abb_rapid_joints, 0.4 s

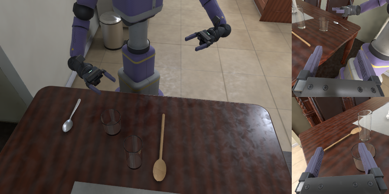R joints -30 11 34 71 -41 62 -123, 202 -312 179, 98 21 -7, 20 -97 -11, 68. L joints 19 37 -40 56 -49 91 -120, 252 118 215, -19 -98 -9, -98 18 5, 68. Torso joints 539. Camera 728 -544 765, -50 41 -76, 63 78 1
T_ROB_R: MoveAbsJ [-30.1,11.1,33.6,70.7,-40.9,62.5,-123.4], vmax, fine, tool0;
T_ROB_R: g_MoveTo 68.0;
T_ROB_L: MoveAbsJ [18.9,36.6,-39.6,56.0,-48.7,91.1,-119.6], vmax, fine, tool0;
T_ROB_L: g_MoveTo 68.0;
Set_torso [539.5];

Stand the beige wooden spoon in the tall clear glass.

T_ROB_R: MoveAbsJ [-31.0,10.5,34.2,73.4,-41.3,61.9,-122.1], vmax, fine, tool0;
T_ROB_L: MoveAbsJ [17.6,37.8,-37.8,60.1,-49.0,90.1,-117.6], vmax, fine, tool0;
Set_torso [497.5];
